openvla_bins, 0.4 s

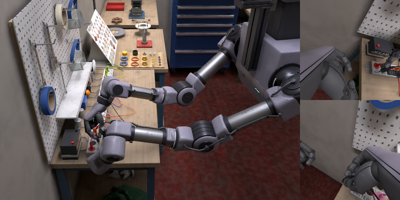R -225 151 1314, 19 97 14, -97 21 -9, 3, tips 15 37 124, 21 56 125, 5 55 125, -12 43 55, -28 40 51. L -185 225 1225, 15 9 99, 83 -55 -8, 10, tips 16 -28 108, 22 -64 109, 5 -43 74, -11 -40 66, -27 -37 59. Base. Camera 1000, 0 -83 -56

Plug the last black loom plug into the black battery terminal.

110 113 163 185 176 171 0 128 128 128 128 128 128 128 128 128 128 128 128 128 128 128 128 128 128 128 128 128 27 128 128 128 128 128 128 128 128 128 128 128 128 128 128 128 128 128 128
